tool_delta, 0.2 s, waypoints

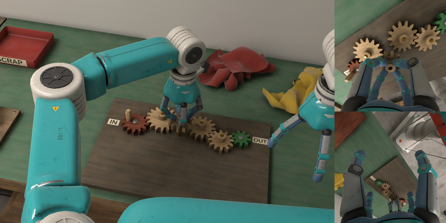R 293 599 520, 0 100 0, -100 0 7, 126, tips 0 -73 123, 72 0 123, 0 72 123, -72 0 123. L 62 755 739, 1 100 0, 100 -1 9, 18, tips 0 16 121, 15 0 121, 0 -15 121, -15 0 121. Camera 843, 3 71 71, 100 -4 0

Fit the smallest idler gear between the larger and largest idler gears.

R500500500 L500501506500500500485t500495497i491500496m500508496r510500495
